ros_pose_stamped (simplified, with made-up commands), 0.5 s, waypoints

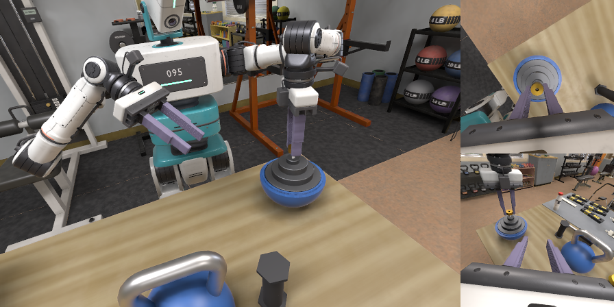R 451 -2 236, 52 63 -58, 77 -64 0, 50. L 469 252 164, 0 1 -100, 97 -23 0, 32. Base. Camera 934 -21 506, -81 18 -55, 27 96 -9
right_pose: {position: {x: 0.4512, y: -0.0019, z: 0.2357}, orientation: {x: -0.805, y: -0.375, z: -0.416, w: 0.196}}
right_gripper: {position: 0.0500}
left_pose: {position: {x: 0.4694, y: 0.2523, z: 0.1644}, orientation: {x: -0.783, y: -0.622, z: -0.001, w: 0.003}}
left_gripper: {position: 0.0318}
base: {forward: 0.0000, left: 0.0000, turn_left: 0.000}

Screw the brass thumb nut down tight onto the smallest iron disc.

right_pose: {position: {x: 0.4513, y: -0.0019, z: 0.2357}, orientation: {x: -0.805, y: -0.375, z: -0.416, w: 0.196}}
left_pose: {position: {x: 0.4697, y: 0.2511, z: 0.1517}, orientation: {x: -0.783, y: -0.622, z: -0.001, w: 0.002}}
left_gripper: {position: 0.0003}
base: {forward: -0.0001, left: 0.0000, turn_left: 0.000}
